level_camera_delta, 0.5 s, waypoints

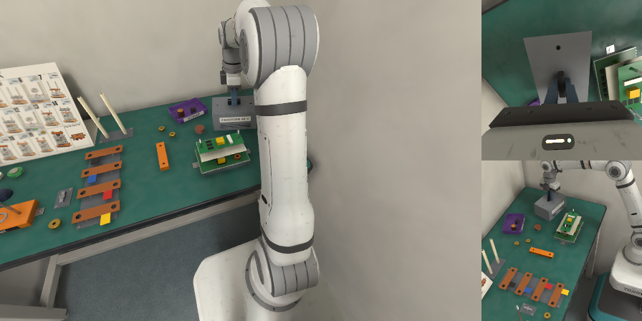R -25 425 655, 0 100 0, 8 0 -100, 13. Camera 554, 0 77 64, 100 0 0

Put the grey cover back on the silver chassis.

R486409432501489500487
